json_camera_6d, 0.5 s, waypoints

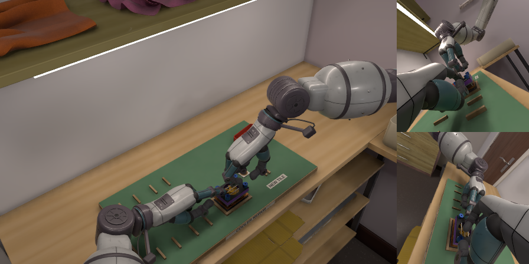R 126 129 970, 4 77 63, -92 27 -27, 10, tips 24 37 133, 26 80 135, 9 55 93. L 6 213 968, 50 36 79, -59 81 0, 0, tips 44 -96 117, 40 -136 149, 7 -50 80. Base. Camera 799, -3 -78 -63
{"right": {"position": [0.126, 0.129, 0.970], "rotation": [0.380, 0.573, -0.726, -0.924, 0.269, -0.272], "gripper": 0.010, "thumb": [0.024, 0.037, 0.133], "index": [0.026, 0.080, 0.135], "middle": [0.009, 0.055, 0.093]}, "left": {"position": [0.006, 0.213, 0.968], "rotation": [0.634, 0.465, -0.617, -0.589, 0.808, 0.003], "gripper": 0.000, "thumb": [0.044, -0.096, 0.117], "index": [0.040, -0.136, 0.149], "middle": [0.007, -0.050, 0.080]}, "base": [0.000, 0.000, 0.000]}

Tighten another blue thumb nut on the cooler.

{"right": {"position": [0.122, 0.133, 0.971], "rotation": [0.876, 0.276, -0.396, -0.481, 0.564, -0.671], "gripper": 0.010, "thumb": [0.024, 0.037, 0.133], "index": [0.026, 0.080, 0.135], "middle": [0.009, 0.055, 0.093]}, "left": {"position": [0.007, 0.222, 0.975], "rotation": [0.633, 0.471, -0.614, -0.616, 0.787, -0.031], "gripper": 0.000, "thumb": [0.044, -0.096, 0.117], "index": [0.038, -0.113, 0.155], "middle": [0.007, -0.050, 0.080]}, "base": [0.000, 0.000, 0.000]}
